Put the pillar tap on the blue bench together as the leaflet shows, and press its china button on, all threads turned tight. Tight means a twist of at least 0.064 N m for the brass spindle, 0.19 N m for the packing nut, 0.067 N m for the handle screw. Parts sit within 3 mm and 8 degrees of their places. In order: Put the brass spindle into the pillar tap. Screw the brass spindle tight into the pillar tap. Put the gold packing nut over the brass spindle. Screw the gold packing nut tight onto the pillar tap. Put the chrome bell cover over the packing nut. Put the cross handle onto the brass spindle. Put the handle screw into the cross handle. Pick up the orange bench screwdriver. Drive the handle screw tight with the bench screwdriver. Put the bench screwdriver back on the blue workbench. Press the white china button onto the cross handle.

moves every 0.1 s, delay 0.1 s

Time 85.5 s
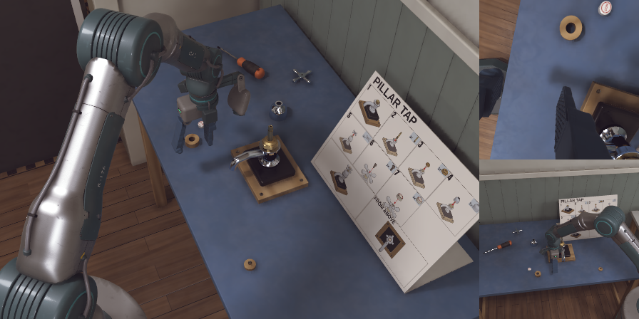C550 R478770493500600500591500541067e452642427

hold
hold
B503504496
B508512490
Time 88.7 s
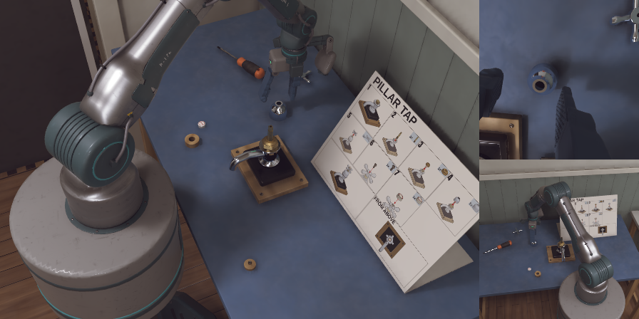C550 R534779541500600499598501520067e487647492

hold
R499499499500500500500
hold
R500499498
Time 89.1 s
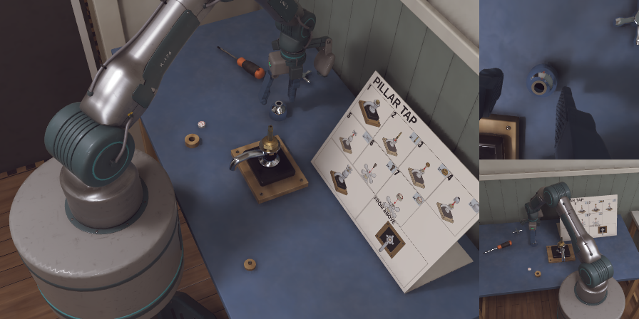C550 R533780541500600500598500522067e487648493

hold
hold
R500502499
R501507500
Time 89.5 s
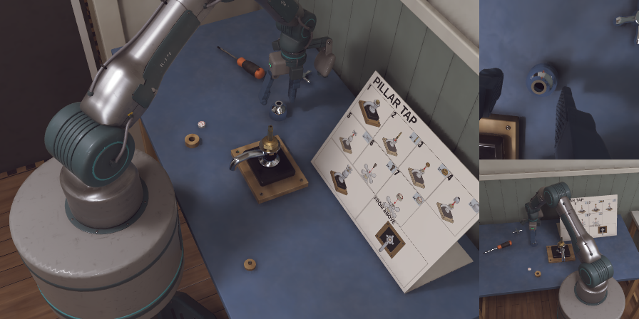C550 R534780541500600500598500522067e487648493

R501511500
R500513499
R499514498
R498513498
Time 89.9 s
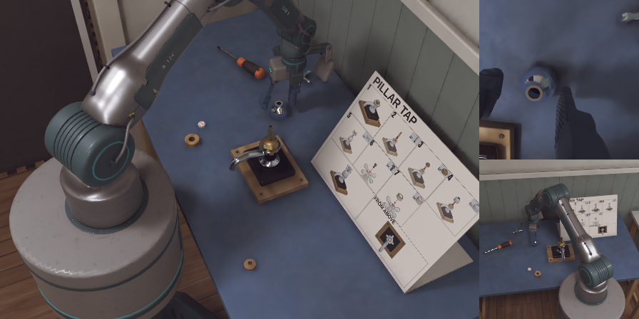C550 R534786541500600500598500522067e489651494

R498513499
R497512499
R498509499
R499505498
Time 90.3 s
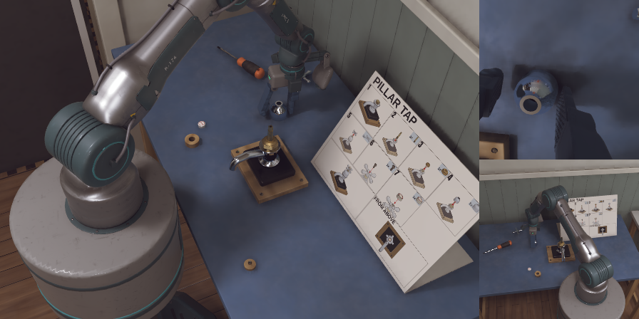C550 R533792541500600500598500522067e490655496

hold
hold
hold
R499499499500500500460
R499499499500500500460
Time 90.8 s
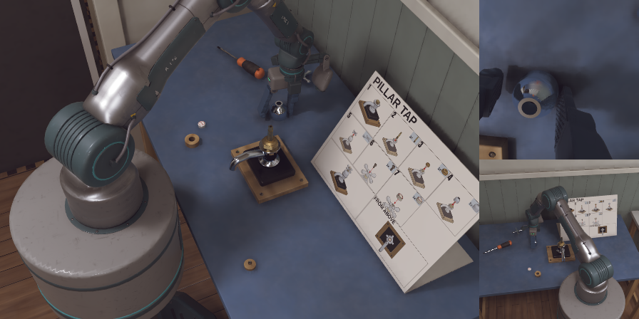C550 R533793541500600500598500522067e491656496

R499499499500500500460
R500498499500500500460
R500498499500500500490
R499498499501500500490
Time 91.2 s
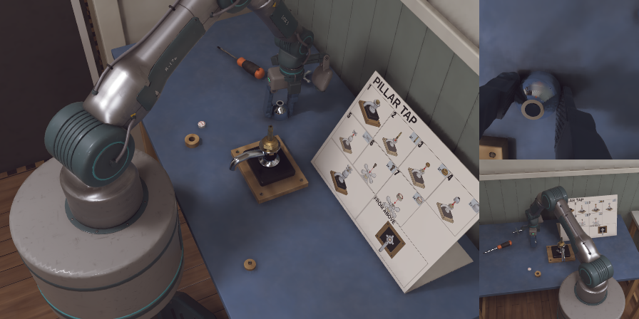C550 R533793541500600499598500522050e491656496

R499496499501500500490
R499493498
R500486498
R499478497
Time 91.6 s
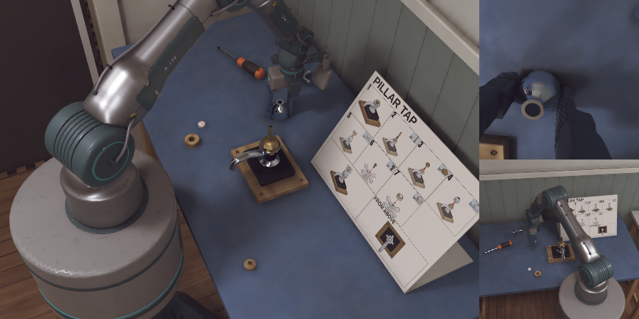C550 R533791541500600500598500522050e490655496

R498468493
R497461485
R496457476500499500500
R494455468
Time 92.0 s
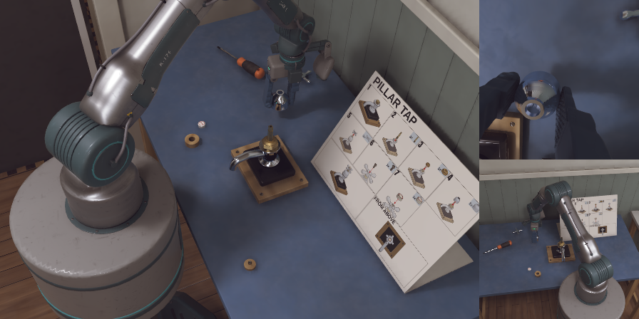C550 R532778537500600501598500522050e487645491

R493456462
R492458458
R492462455
R491466452499499500500
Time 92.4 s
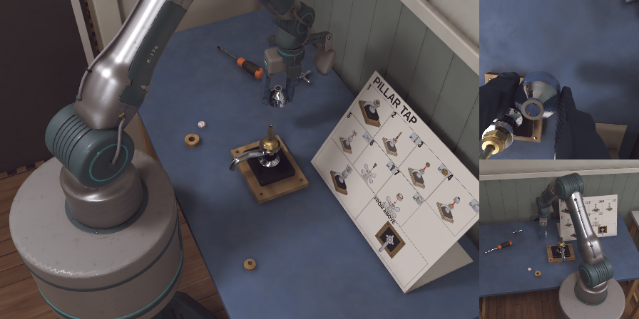C550 R529760520501600501597499522050e481628478

R491470450
R491474450
R491483454
R492494460
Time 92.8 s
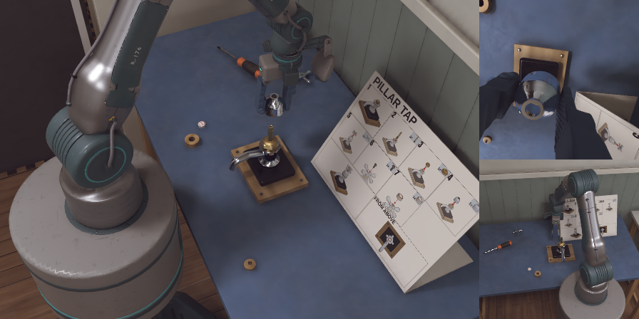C550 R525748499501600501597499523050e472615463

R495507472
R497517486
R499522496
R499521499
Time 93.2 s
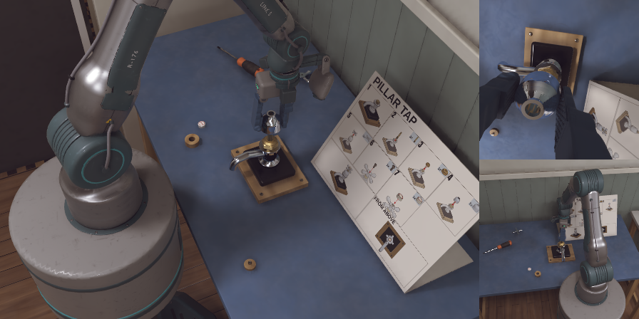C550 R523752490501600500597499523050e472613458

R499515499
R499509499
R499504499
hold
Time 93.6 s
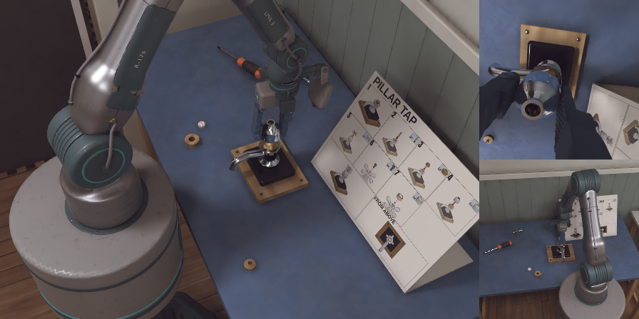C550 R523759490501600500597499523050e477617460

hold
hold
R499500500
R499502500
R499503500
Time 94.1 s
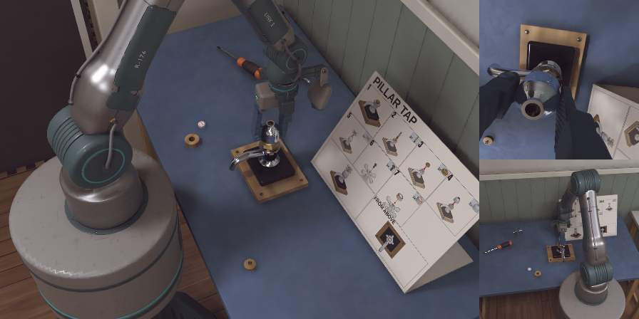C550 R523760490501600500597499523050e477617461

R499504500
R500504500
R500504499
R499497499
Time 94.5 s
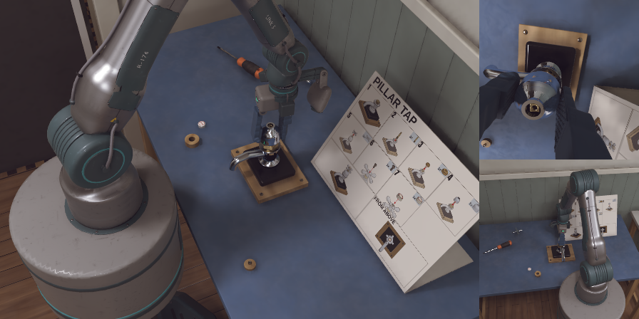C550 R523762490501600500597499523050e478618462

hold
hold
hold
hold
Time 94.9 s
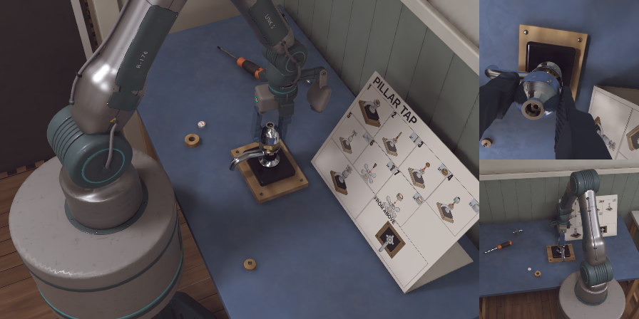C550 R523761490501600500597499523050e478618462

hold
hold
R500498499
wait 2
R500500499
R500502499
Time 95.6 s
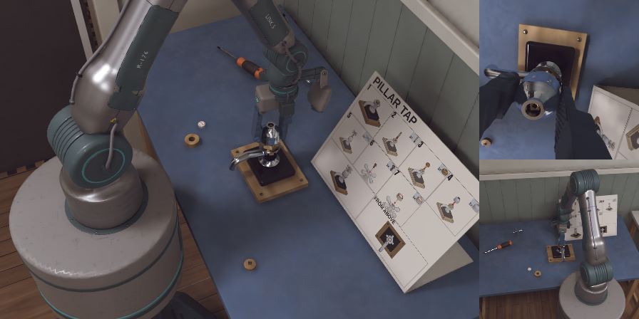C550 R523761490501600500597499523050e478618462

R499504500
R499504500
R499504499
R499504499
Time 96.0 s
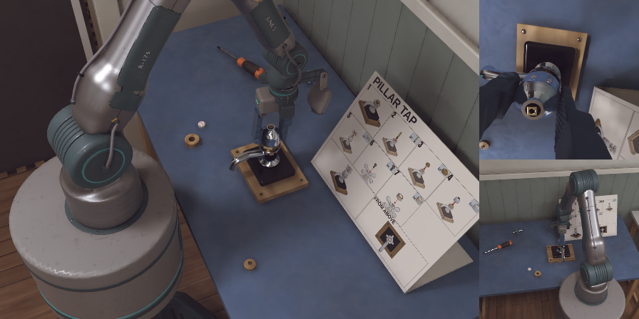C550 R523764490501600500597499523050e479619462

R499504499
R499504499
R499504499
R499504499
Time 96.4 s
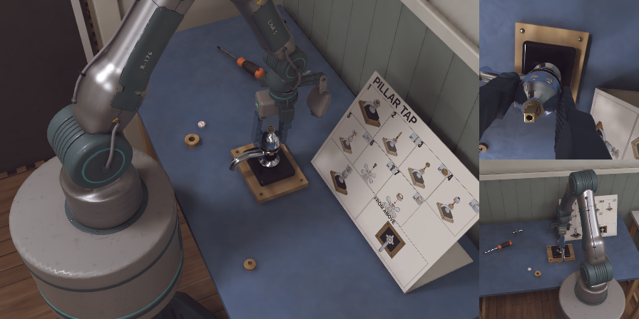C550 R523766490501600500597499523050e481620463

R500504499
R500504499
R499503499
R499498499
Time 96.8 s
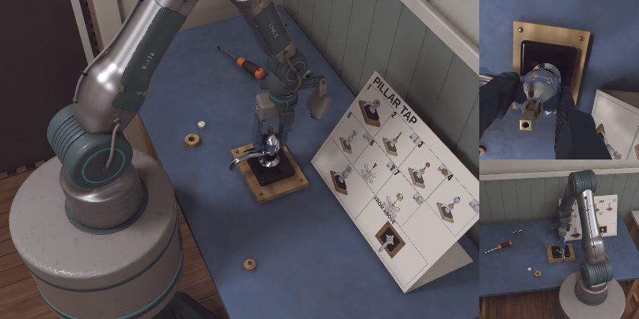C550 R523768490501600500597499523050e482622464

hold
hold
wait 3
R500499500500500500519
hold
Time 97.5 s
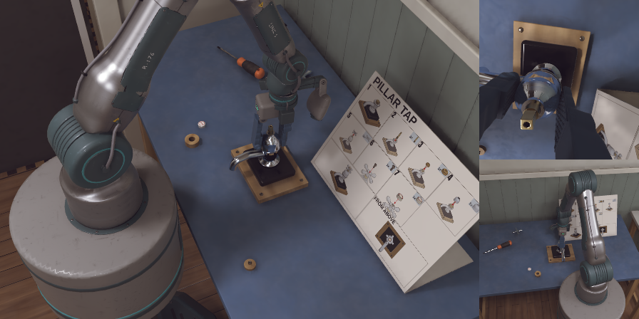C550 R523768490501600500597499523050e482622464

R499499499
hold
R499498499
R500495500
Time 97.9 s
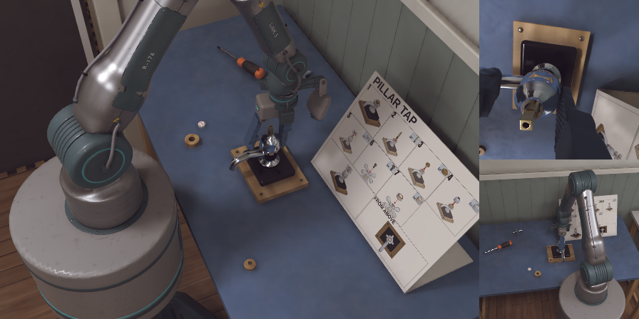C550 R523768490501600500597499523069e482622464

R500491500
R501485500
R502479500500499500500
R503475507501493500500
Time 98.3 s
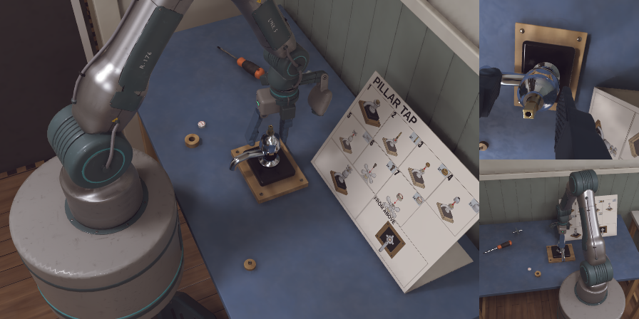C550 R524763490501600500597499523069e480620463

R503474516500486500500
R504475530500478501500
R506478542500471501500
R508482550500465501500
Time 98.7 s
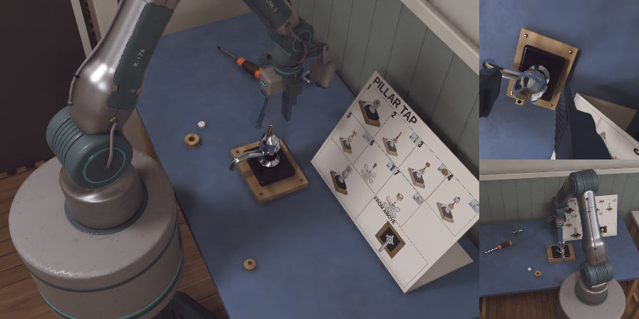C550 R526753500500600500588500547069e475617463

R508486554501460501500
R508491556502456501500
R509495556502454501500
R509501556502453501500
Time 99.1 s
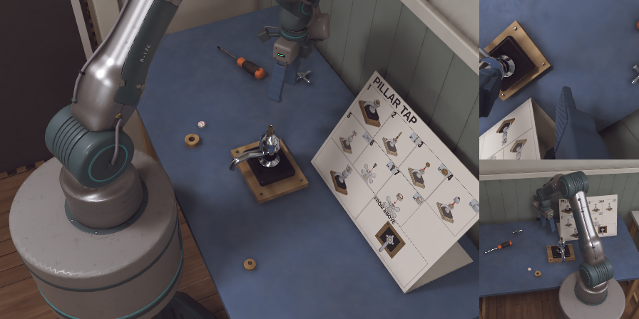C550 R530748521499600500551501586069e476622473

R508506555503452501500
R508512554503451501500
R508517552503451501500
R508524549503452501500
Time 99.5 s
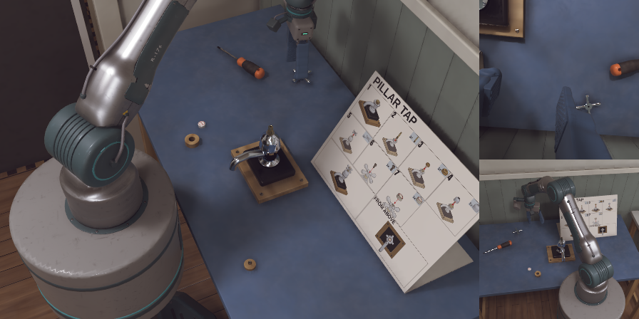C550 R535751549497600500472499596069e481636487

R507530546504453501500
R507538541504455502500
R506543536504458501500
R505545528504463501500
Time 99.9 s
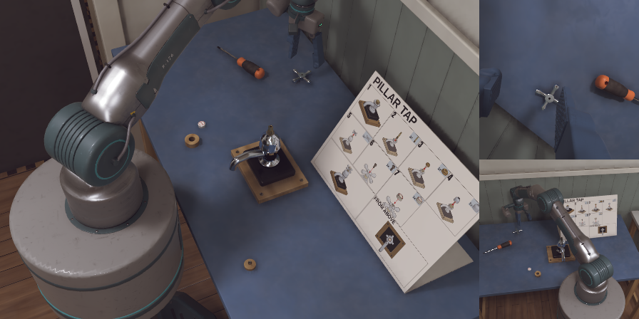C550 R538766569494600500416495555069e486658501

R503543520503470501500
R502535512503478500500
R501526507503486500500
R500515503502492500500
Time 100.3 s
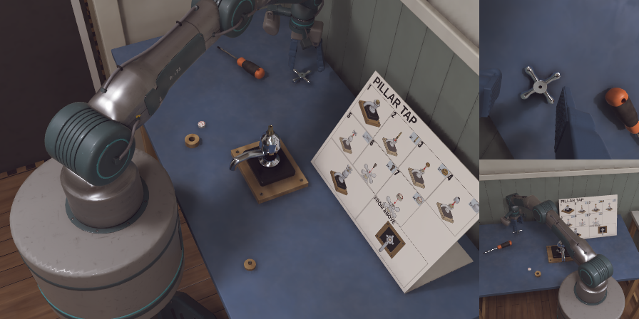C550 R540783577493600500401493516069e489681508

R500509501501496500500
hold
hold
hold
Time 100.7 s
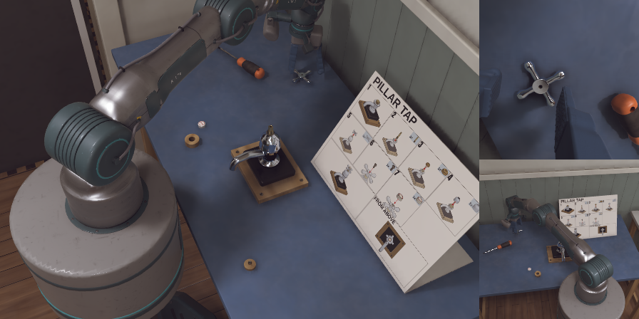C550 R540787578493600500401493510069e490687509

hold
R499499498
R499501498500501500500
R498503498500502500500
R498504497500502499500
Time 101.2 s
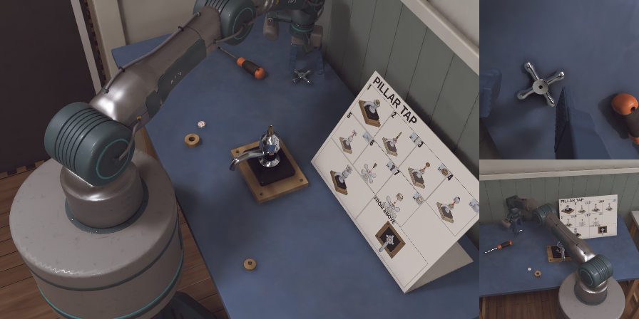C550 R540787578493600501401493511069e490687509

R498503497
R499503498
R499504499
R499504499
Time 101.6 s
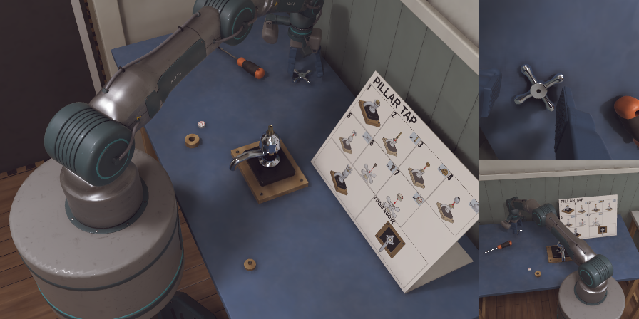C550 R540789578493600501401493513069e490687509

R499503498
R500503498
R500504498
R500504498
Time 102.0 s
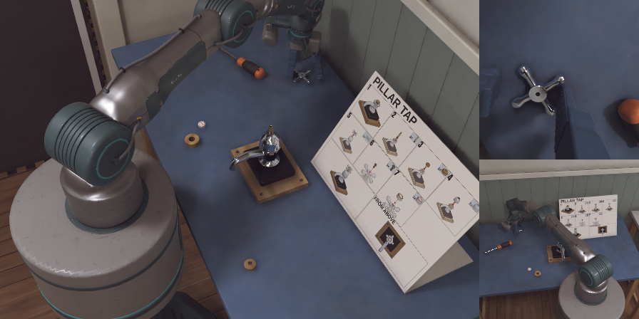C550 R540792578493600501401493513069e490689509

R500504498
R500502498
R499498498
hold
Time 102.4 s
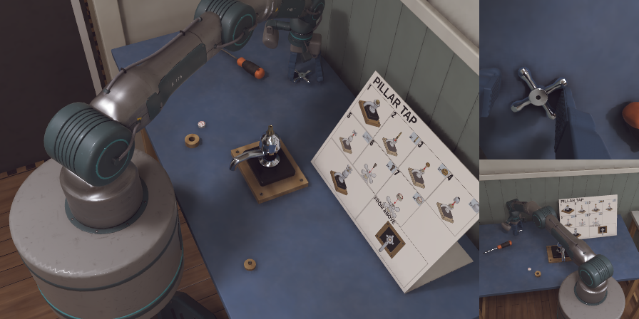C550 R540793578493600501401493513069e490691509

hold
hold
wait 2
R499498499500500500460
R500498499500500500460
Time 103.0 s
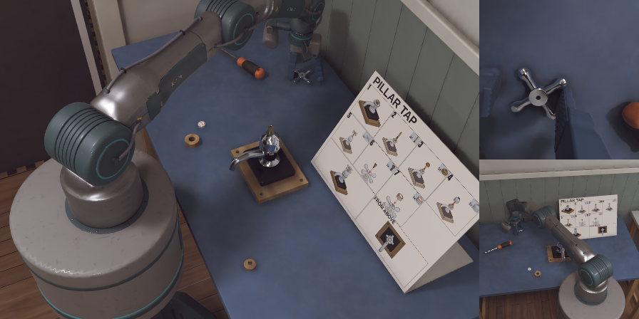C550 R540793578493600501401493513069e490690509

R499498498500500500460
R499498498501500500460
R499498498501500500490
R499498498500500500490
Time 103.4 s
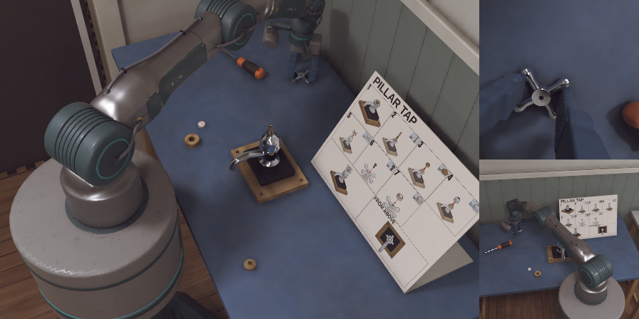C550 R540793578493600501401493513043e490690509

R499497498500500500490
R499495499
R499490498
R499482496
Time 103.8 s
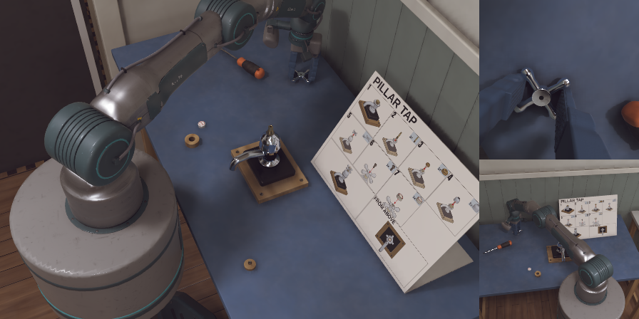C550 R540793578493600501401493513043e490690509

R498474493500501500500
R495467486500502500500
R492464476500502500500
R489463465500502500500
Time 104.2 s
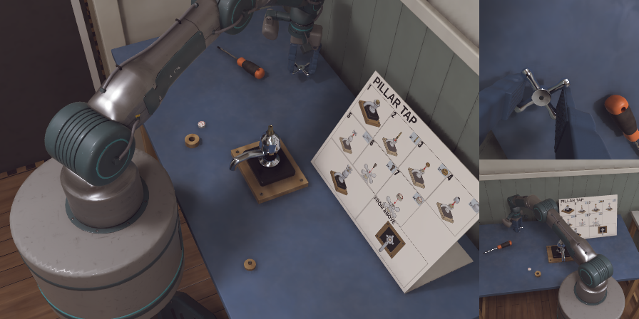C550 R539782574493600502401493514043e490678507

R487465457500503501500
R486468453499503501500
R485471451499503500500
R485474450499503500500
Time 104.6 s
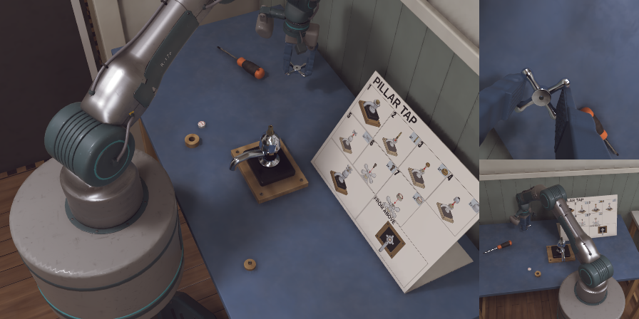C550 R533768556493600502402493518043e486652497

R485475449499503501500
R484477448499504501500
R484479448499504500500
R484481447499504500500
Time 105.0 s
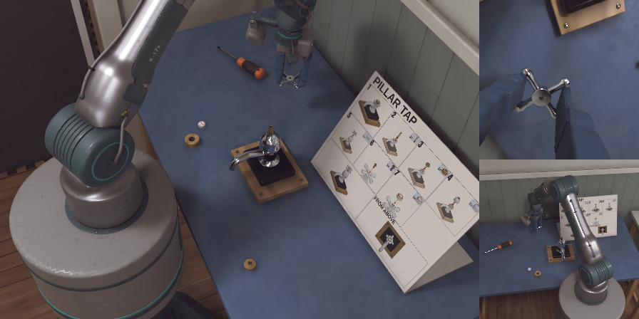C550 R526758534494600503403493524043e481632483

R484482447499503501500
R484483447500503501500
R484485448499503500500
R486488451499503500500
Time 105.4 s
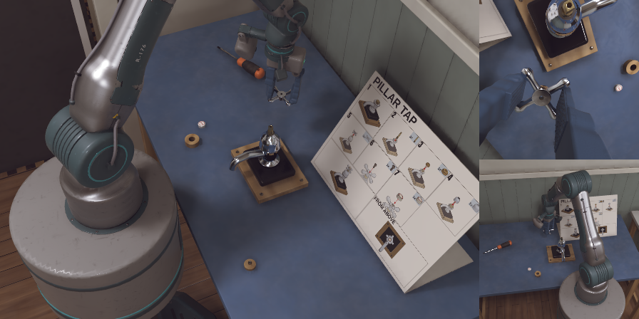C550 R519751511494600504404493529043e474619469

R488491458
R491496468499501500500
R494501479
R497504489
